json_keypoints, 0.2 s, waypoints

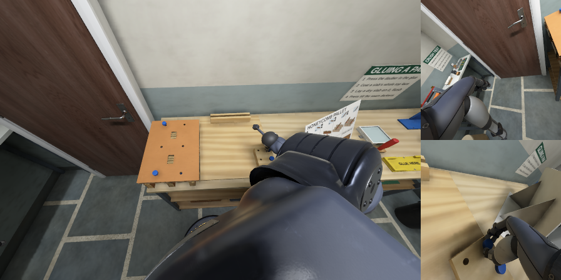R 234 -577 59, 0 0 -100, -8 -100 0, 17, tips 15 30 124, 24 61 125, 6 62 125, -10 40 63, -21 39 57. L 379 420 299, 0 0 -100, -100 0 0, 96, tips 15 12 123, 21 -106 124, 4 -106 125, -13 -107 122, -28 -104 102. Base. Head -38 55. Camera 107 -43 766, 45 -35 -82, -61 -79 0
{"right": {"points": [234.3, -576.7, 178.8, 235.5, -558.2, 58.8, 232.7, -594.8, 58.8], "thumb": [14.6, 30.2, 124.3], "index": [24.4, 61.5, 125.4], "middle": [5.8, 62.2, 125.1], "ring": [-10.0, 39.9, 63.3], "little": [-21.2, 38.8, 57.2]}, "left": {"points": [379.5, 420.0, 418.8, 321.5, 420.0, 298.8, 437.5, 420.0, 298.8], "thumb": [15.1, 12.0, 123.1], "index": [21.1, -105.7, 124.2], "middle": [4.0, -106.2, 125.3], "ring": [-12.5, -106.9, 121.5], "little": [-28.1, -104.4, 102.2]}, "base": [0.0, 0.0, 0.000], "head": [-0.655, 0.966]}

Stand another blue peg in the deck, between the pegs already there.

{"right": {"points": [235.1, -577.2, 188.7, 235.8, -566.3, 68.7, 234.1, -587.9, 68.7], "thumb": [16.6, 50.4, 117.6], "index": [22.4, 49.5, 121.4], "middle": [5.5, 53.7, 121.7], "ring": [-10.0, 39.9, 60.2], "little": [-20.2, 39.9, 54.2]}, "left": {"points": [379.6, 419.8, 418.9, 321.6, 419.9, 298.9, 437.6, 419.9, 298.9]}}
